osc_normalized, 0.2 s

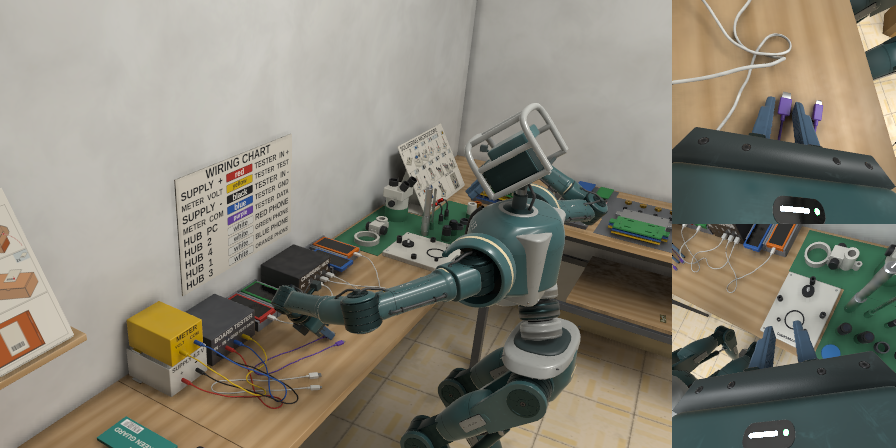R 291 -390 259, 54 39 -74, 59 -81 -1, 26. L 433 278 16, -24 -62 -74, -94 35 1, 26. Base. Camera -372 1606 1087, 46 -78 -43, -85 -53 4

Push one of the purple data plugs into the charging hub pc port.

[0.000, 0.000, 0.000, 0.000, 0.000, 0.000, 0.53, 0.002, -0.002, -0.001, -0.003, -0.003, -0.002, 0.97, 0.000, 0.000, 0.000]
